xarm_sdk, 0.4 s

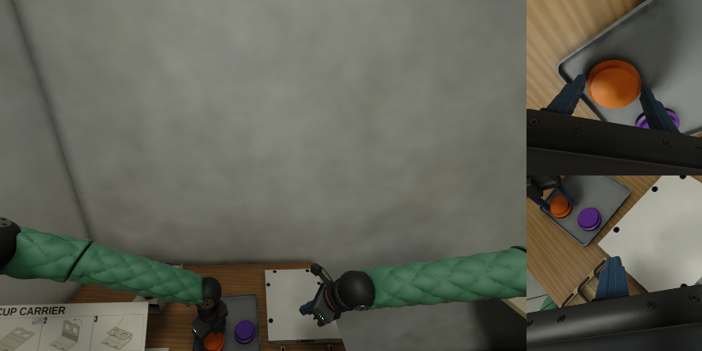R 586 -215 957, 42 45 -79, 73 -68 0, 0. L 646 81 807, 0 0 -100, 67 -74 0, 78. Base. Camera 156 -17 1556, 94 -15 -32, -16 -99 0
right.set_servo_cartesian([586.1, -215.3, 957.0, -179.8, -38.2, 47.0])
right.set_gripper_position(0)
left.set_servo_cartesian([645.5, 80.9, 807.1, 180.0, -0.3, 42.4])
left.set_gripper_position(603)
base.move(0.0, 0.0, 0.0)

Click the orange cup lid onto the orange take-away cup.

right.set_servo_cartesian([586.1, -215.5, 956.9, -179.9, -38.2, 47.0])
right.set_gripper_position(3)
left.set_servo_cartesian([646.0, 81.5, 809.4, 179.9, -0.2, 42.4])
left.set_gripper_position(402)
base.move(0.0, -0.1, 0.0)
